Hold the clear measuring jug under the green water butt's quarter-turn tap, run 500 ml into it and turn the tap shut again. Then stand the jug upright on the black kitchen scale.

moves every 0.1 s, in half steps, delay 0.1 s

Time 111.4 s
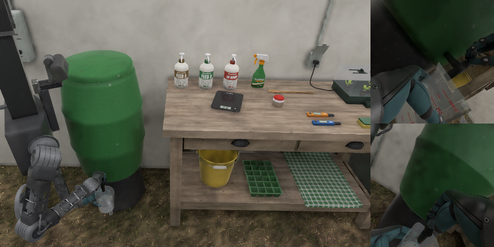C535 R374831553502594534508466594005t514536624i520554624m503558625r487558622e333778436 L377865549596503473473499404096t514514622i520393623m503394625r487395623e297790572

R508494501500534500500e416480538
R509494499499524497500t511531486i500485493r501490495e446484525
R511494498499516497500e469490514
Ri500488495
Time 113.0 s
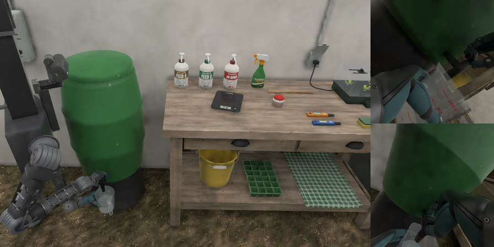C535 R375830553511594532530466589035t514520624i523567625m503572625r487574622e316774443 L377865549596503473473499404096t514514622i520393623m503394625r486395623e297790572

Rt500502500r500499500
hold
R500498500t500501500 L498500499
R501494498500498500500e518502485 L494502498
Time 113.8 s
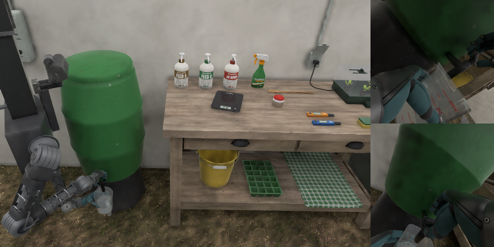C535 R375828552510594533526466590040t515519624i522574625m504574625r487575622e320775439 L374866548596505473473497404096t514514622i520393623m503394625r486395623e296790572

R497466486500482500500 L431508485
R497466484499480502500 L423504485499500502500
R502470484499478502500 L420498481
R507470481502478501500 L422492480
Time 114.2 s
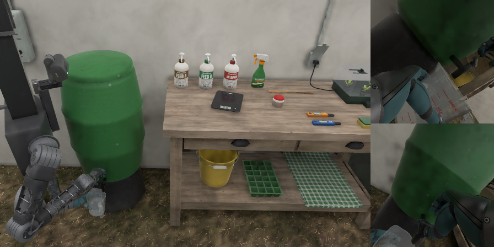C535 R374821549505594533515466593040t515519624i522574625m504574625r487575622e330774432 L361869546596507473473496404096t514514622i520393623m503394625r486395623e290790572

R515472478504478499500 L431478479
R520476469504478501500 L444460478501502498500
R530482460506478502500e596460446 L461436477499504496500
R534486453508478503500e600444443 L478420479499506496500
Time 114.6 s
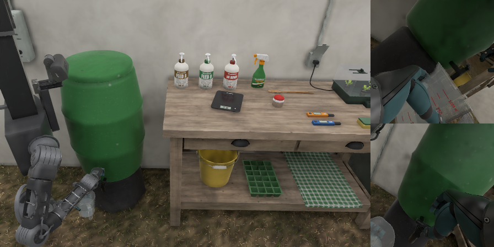C535 R377815545500594535500465594040t515519624i522574625m504574625r487575622e346771422 L346864541596507473473496404096t514514622i520393623m503394625r486395623e278789575

R541488447508480501500e598430446 L489404477500506494500
R545488446510480502500e585428454 L496398477500506494500t500475503i500526505m502511501r502509502
R547490442509480503500e557438466 L496396475500506494500
R544488444509480503500e527458478 L494396475500506494500
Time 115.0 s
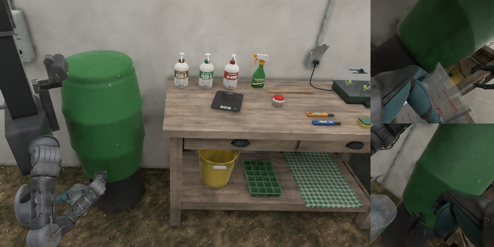C535 R385812534493591540486459590040t515519624i522574625m504574625r487575622e366757411 L343846536595505469469497405096t514514622i520393623m503394625r486395623e265786586

R541488447509480503500 L494394476498506493500
R541488447509482503500 L493396478498506493500
R543488447509482503500 L493398478500506494500
R543486447509482503500 L496402477500506494500e480486520
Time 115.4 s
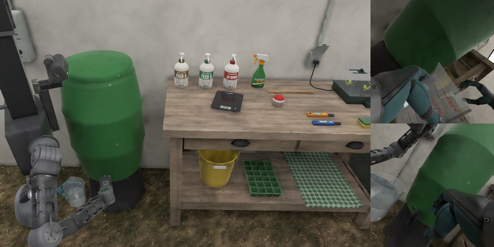C535 R394809523485588544475453585040t515519624i522574625m504574625r487575622e369751408 L341825531593502464464499407096t514514622i520393623m504394625r487395623e257782594

R538488454508484501500 L499414480500506494500
R532492465506486500500 L499430485500504494500
R521496478504490501500 L497454490
R509498486 L498472495499502497500
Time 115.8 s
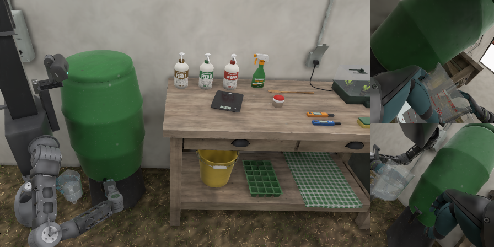C535 R401807513479585548465448578040t515519624i522574625m504574625r487575622e370751408 L341807527592500461461501408096t514514622i520393623m504394625r487395623e253779597

R503500492500498500500
L501496498
R502500501
Lt502475503i499526505m501511501
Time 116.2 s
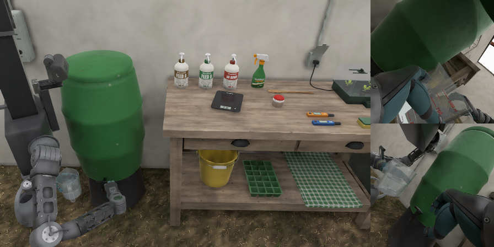C535 R403806511478585548464447577040t515519624i522574625m504574625r487575622e370751408 L340804526592499460460501408096t514514622i520393623m504394625r487395623e252779598

hold
hold
L499498502
hold
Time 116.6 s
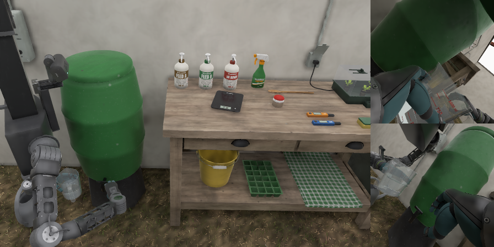C535 R403806511478585548464447577040t515519624i522574625m504574625r487575622e370751408 L340804526592498460460501408096t514514622i520393623m504394625r487395623e252779598

hold
L502498501
hold
hold
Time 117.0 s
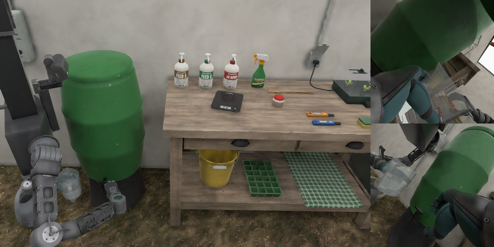C535 R403806511478585548464447577040t515519624i522574625m504574625r487575622e370751408 L340804526592498460460501408096t514514622i520393623m504394625r487395623e252779598

R500498500 L500496500
R500494500 L500492500
R500486500e504484499 L500484500e502488501
R500480500e504474499 L500478500e502478501
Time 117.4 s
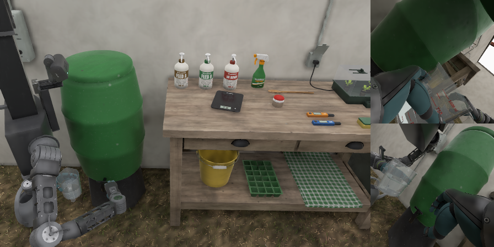C535 R403806511478585548464447577040t515519624i522574625m504574625r487575622e370751408 L340804527592499460460501408096t514514622i520393623m504394625r487395623e252778598

R502474501e502470501 L500472500e503470499
R502468501e499468502 L500466500e501468498
R500462500e500462500 L500458500e500462500
R498456499e501458498 L500454500e500458500
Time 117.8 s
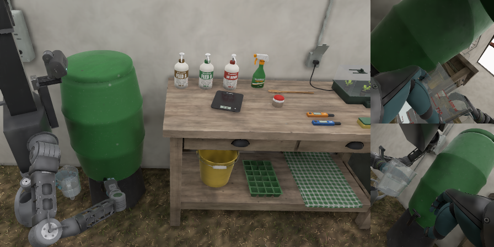C535 R403799512478585548464447577040t515519624i522574625m504574625r487575622e371742408 L340797527592498460460501408096t514514622i520393623m504394625r487395623e252771598

R500450500e501454498 L500448500e497456501
R500448500e501454498 L501448498e497456501
R503452499e501456498 L500450500e498458499
R500458500e500458500 L500456500e500458500
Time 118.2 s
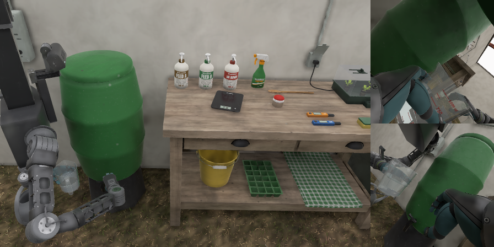C535 R403790512478585548464447577040t515519624i522574625m504574625r487575622e371735407 L340788526592498460460501408096t515514622i520393623m504394625r487395623e252764598

R500460500e499460502 L500458500e500458500
R500460500e499460502 L502458501e503458499
R500458500e500458500 L502456501e500458500
R500460500e502458501 L500458500e500458500
